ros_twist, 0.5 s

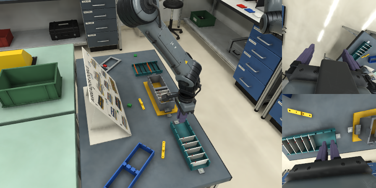R 227 -373 935, 0 0 -100, -95 32 0, 14. L 461 -53 1154, 0 0 -100, 0 -100 0, 94. Base. Camera 625 -867 1631, -61 42 -67, 55 83 1

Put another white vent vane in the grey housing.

right_twist: {linear: {x: 0.131, y: -0.034, z: -0.060}, angular: {x: 0.01, y: 0.00, z: 0.00}}
right_gripper: {position: 0.014}
left_twist: {linear: {x: 0.000, y: 0.000, z: 0.000}, angular: {x: 0.00, y: 0.00, z: 0.00}}
left_gripper: {position: 0.094}
cmd_vel: {linear: {x: 0.000, y: 0.000}, angular: {z: 0.000}}
